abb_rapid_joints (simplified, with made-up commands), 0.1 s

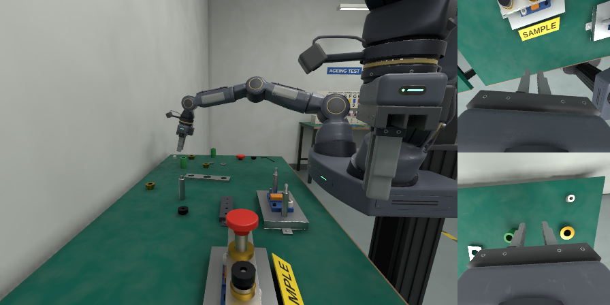R joints 12 71 12 31 -32 64 -3, 734 -307 80, 24 1 -97, 2 -100 0, 34. L joints 51 3 10 103 -18 61 -55, 302 486 217, 0 0 -100, -35 -94 0, 15. Torso joints 507. Base. Camera 473 735 314, 2 -97 -23, -100 -2 1
T_ROB_R: MoveAbsJ [11.8,70.6,12.4,30.5,-31.5,64.1,-2.7], v10, fine, tool0;
T_ROB_R: g_MoveTo 33.7;
T_ROB_L: MoveAbsJ [50.6,3.3,9.7,102.9,-17.8,61.4,-54.7], v10, fine, tool0;
T_ROB_L: g_MoveTo 14.8;
Set_torso [507.1];
Set_base [0.0,0.0,0.0];

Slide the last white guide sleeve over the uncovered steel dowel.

T_ROB_R: MoveAbsJ [11.8,70.9,12.4,30.0,-31.5,64.3,-2.9], v20, fine, tool0;
T_ROB_L: MoveAbsJ [50.4,3.3,9.9,103.0,-18.0,61.5,-54.3], v10, fine, tool0;
Set_base [2.2,-3.8,0.0];
